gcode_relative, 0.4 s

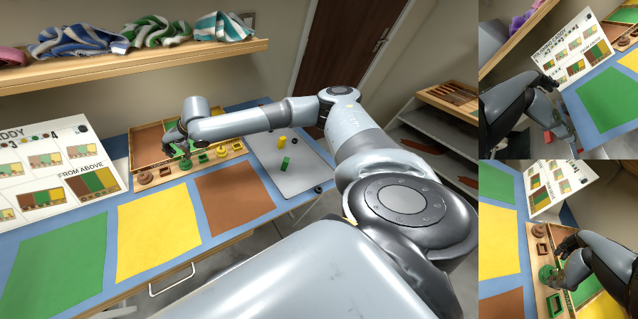R 560 0 935, 0 1 -100, 66 75 1, 47, tips 17 15 123, 26 78 125, 6 78 124, -13 40 67. L 320 567 1105, 1 0 -100, -100 1 -1, 96, tips 17 13 122, 29 -106 123, 6 -107 125, -18 -107 121. Base. Head -26 52. Camera 118 -33 1392, 56 -27 -78, -44 -90 0

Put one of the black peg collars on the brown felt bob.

T1 G91 G1 X-12.0 Y-77.5 Z0.0 A-0.2 B-0.3 C-1.8 S45.5
T1 M100 (index) 0.3 -0.9 0.0
